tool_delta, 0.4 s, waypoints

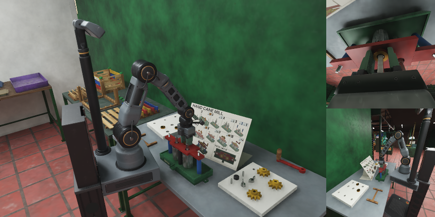R 78 756 1245, -1 100 0, 57 0 -82, 35. Base. Camera 918, -3 40 92, 100 7 0

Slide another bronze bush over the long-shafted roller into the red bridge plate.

R500500501500500500511
